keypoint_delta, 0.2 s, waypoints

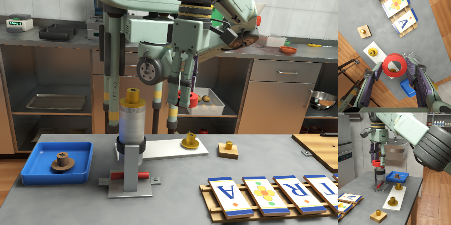R 50 188 529, -1 100 -3, -40 -3 -92, 57. Camera 386, 4 41 91, 100 -9 0

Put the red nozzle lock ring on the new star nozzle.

R475471491482500491514498503
